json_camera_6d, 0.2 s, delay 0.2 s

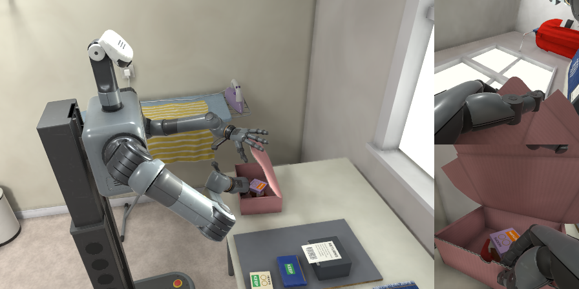R 96 196 1481, -3 42 91, 99 -13 9, 0, tips 17 39 123, 24 54 125, 6 54 124, -13 52 122. L 171 24 1387, 80 60 0, -22 28 93, 55, tips 86 -46 101, 29 -102 125, 6 -134 120, -22 -144 97. Base. Camera 1034, -5 -85 -53
{"right": {"position": [0.096, 0.196, 1.481], "rotation": [-0.157, -0.898, 0.412, 0.987, -0.131, 0.092], "gripper": 0.000, "thumb": [0.017, 0.039, 0.123], "index": [0.024, 0.054, 0.125], "middle": [0.006, 0.054, 0.124], "ring": [-0.013, 0.052, 0.122]}, "left": {"position": [0.171, 0.024, 1.387], "rotation": [-0.559, 0.748, -0.357, -0.215, 0.284, 0.934], "gripper": 0.055, "thumb": [0.086, -0.046, 0.101], "index": [0.029, -0.102, 0.125], "middle": [0.006, -0.134, 0.120], "ring": [-0.022, -0.144, 0.097]}, "base": [0.000, 0.000, 0.000]}

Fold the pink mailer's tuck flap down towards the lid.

{"right": {"position": [0.096, 0.197, 1.481], "rotation": [-0.157, -0.897, 0.413, 0.987, -0.131, 0.092], "gripper": 0.000, "thumb": [0.018, 0.052, 0.119], "index": [0.023, 0.043, 0.120], "middle": [0.006, 0.053, 0.123], "ring": [-0.013, 0.049, 0.120]}, "left": {"position": [0.173, 0.023, 1.388], "rotation": [-0.556, 0.751, -0.357, -0.210, 0.288, 0.934], "gripper": 0.060, "thumb": [0.066, -0.037, 0.115], "index": [0.029, -0.099, 0.125], "middle": [0.006, -0.137, 0.117], "ring": [-0.022, -0.144, 0.097]}, "base": [0.000, 0.000, 0.000]}
